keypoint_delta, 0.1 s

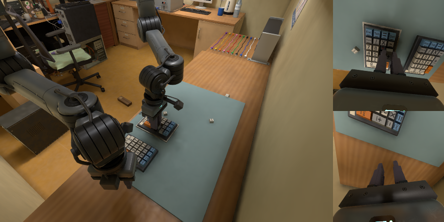R -112 437 159, 0 100 0, 100 0 -3, 28. L -34 475 400, 0 100 0, -52 0 -86, 16. Base. Camera 537, 1 71 70, 100 -2 0

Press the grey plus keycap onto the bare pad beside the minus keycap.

R500500500 L500504499506500508495500491 B500500500
